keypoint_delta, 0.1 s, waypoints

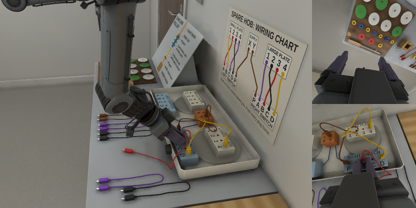R 78 516 610, 67 73 14, 20 0 -98, 17. L -253 374 1256, 0 100 0, 40 0 -91, 94. Base. Camera 589, 1 54 84, 100 -1 0

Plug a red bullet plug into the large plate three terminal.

R483480497500501500500501500 L500500500 B500500500
